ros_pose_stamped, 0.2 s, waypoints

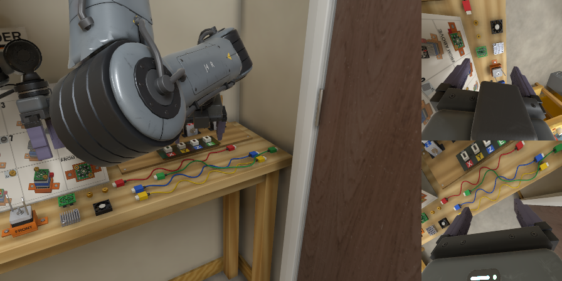R 236 -307 164, 42 15 -89, 31 -95 -1, 94. L 131 20 161, -17 -20 -97, -92 -33 23, 94. Base. Camera -428 -457 479, 88 16 -44, 16 -99 -2
right_pose: {position: {x: 0.2360, y: -0.3067, z: 0.1638}, orientation: {x: -0.962, y: -0.150, z: -0.226, w: 0.042}}
right_gripper: {position: 0.0940}
left_pose: {position: {x: 0.1312, y: 0.0202, z: 0.1610}, orientation: {x: 0.815, y: -0.565, z: -0.014, w: 0.130}}
left_gripper: {position: 0.0940}
base: {forward: 0.0000, left: 0.0000, turn_left: 0.000}

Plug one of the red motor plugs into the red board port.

right_pose: {position: {x: 0.2360, y: -0.3067, z: 0.1398}, orientation: {x: -0.962, y: -0.150, z: -0.226, w: 0.042}}
left_pose: {position: {x: 0.1312, y: 0.0202, z: 0.1370}, orientation: {x: 0.813, y: -0.568, z: -0.013, w: 0.130}}
